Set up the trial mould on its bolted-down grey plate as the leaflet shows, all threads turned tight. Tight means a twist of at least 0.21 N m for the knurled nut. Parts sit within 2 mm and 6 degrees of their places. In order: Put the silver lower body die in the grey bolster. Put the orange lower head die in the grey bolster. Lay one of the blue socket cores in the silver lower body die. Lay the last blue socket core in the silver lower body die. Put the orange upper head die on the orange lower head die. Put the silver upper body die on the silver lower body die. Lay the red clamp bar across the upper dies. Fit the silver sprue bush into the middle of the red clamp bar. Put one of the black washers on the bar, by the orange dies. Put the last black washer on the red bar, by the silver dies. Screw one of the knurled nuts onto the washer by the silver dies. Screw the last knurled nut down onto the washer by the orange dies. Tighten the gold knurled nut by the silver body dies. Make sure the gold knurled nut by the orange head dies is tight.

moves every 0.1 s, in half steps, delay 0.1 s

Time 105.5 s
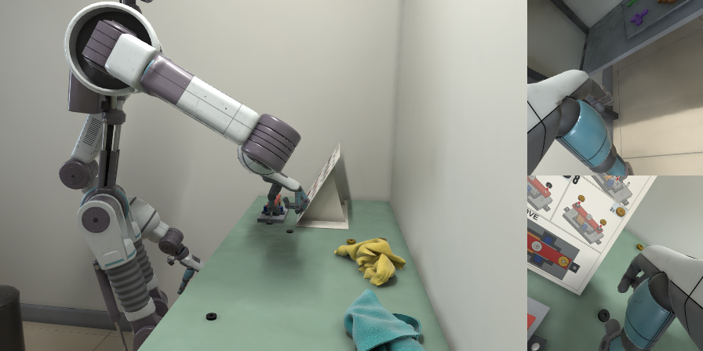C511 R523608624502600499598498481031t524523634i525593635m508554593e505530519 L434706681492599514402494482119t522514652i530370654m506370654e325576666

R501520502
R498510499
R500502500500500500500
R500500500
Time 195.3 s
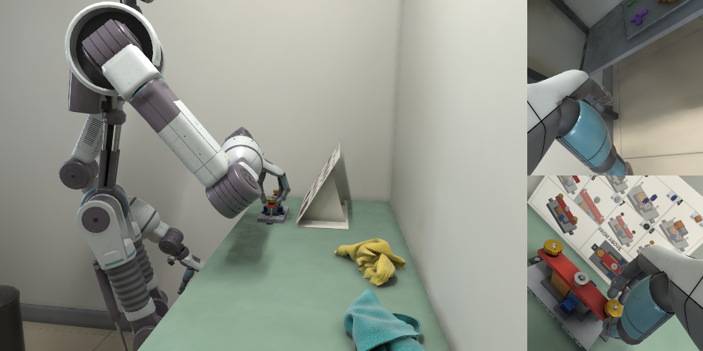C511 R508600655502600500599498514031t521532653i534583655m509584654e481564536 L434706681492599514402495482119t522514652i530370654m506370654e325576666

Rt500510500i500490500m500490500
Rt501503499i500499499m500500499
R500500500500502500500t502520493i498492496m499494496
R498500501500510500500t504537484i497484493m499486492e498502509
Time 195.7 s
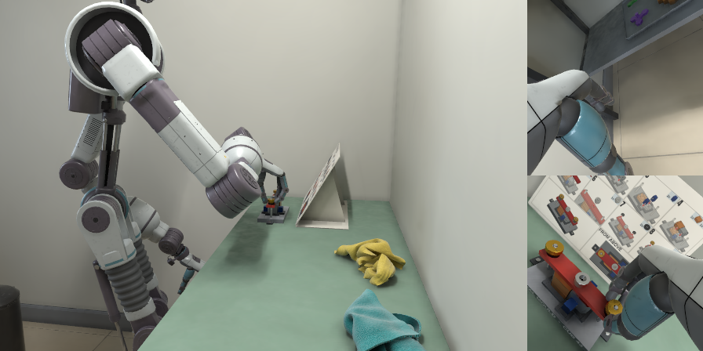C511 R508600655502600500599498514022t521536654i534578655m509578654e481565537 L434706681492599514402495482119t522514652i530370654m506370654e325576666

R500498500500520500500t505543480i497479492m499482491e494506521
R502498501500536500500t505541481
R502498501500548500500t506542480i496477491m499479491
R502498499499542498500i496478492
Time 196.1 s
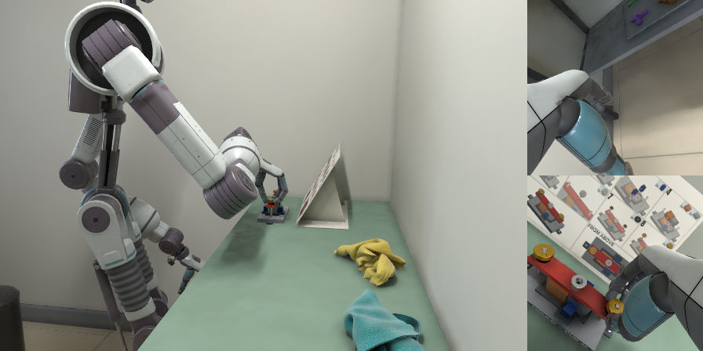C511 R508600655502600500600498494017t519540652i534577654m509578653e478567542 L434706681492599514402495482119t522514652i530370654m506370654e325576666

R500498500498528499500t510542480e489508534
R499498498498514501500
hold
Rt513543480m498477489
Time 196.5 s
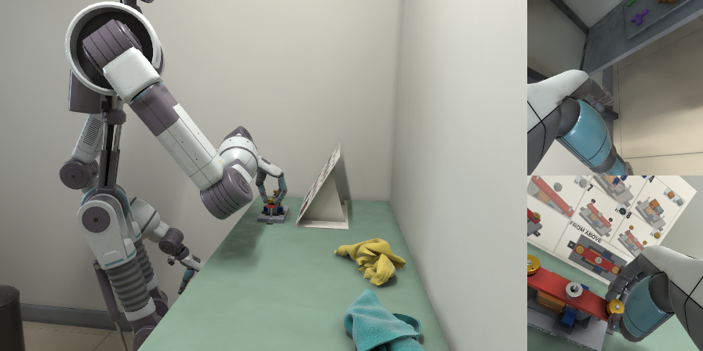C511 R508600656502600500597498477016t516540652i535575654m510579654e475569549 L434706681492599514402495482119t522514652i530370654m506370654e325576666

hold
R499498498500502500500t514543480
R499498498500508500500
R501498502500514500500e483512520
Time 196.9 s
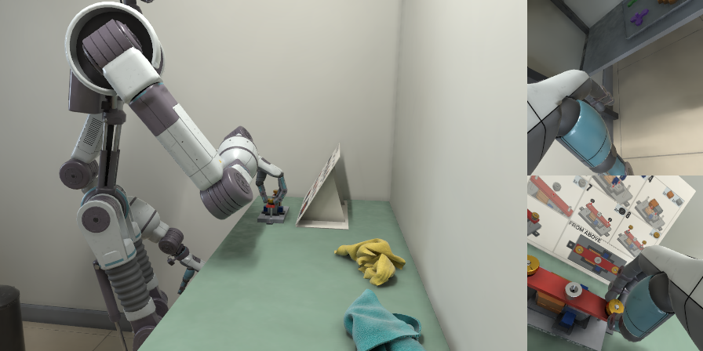C511 R508600656502600500597498476017t517540652i535575654m512579654e475569549 L434706681492599514402495482119t522514652i530370654m506370654e325576666

R499494511502514499500t515543479m496477489e429546540
R500494506502514499500e369576556
R499500498500512500500e374562553
R499500496t518544479
